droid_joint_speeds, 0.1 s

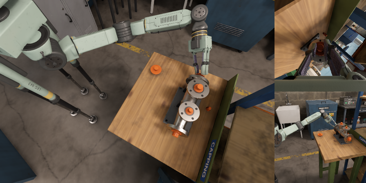R joints -51 80 57 48 61 88 -56, 894 150 79, 33 -82 -47, 69 -13 71, 22. Torso joints 597. Camera 734 -234 610, -16 35 -92, 95 30 -5

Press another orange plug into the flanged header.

[-0.02, -0.01, 0.00, 0.05, 0.00, -0.01, -0.02, 0.90, 0.000]
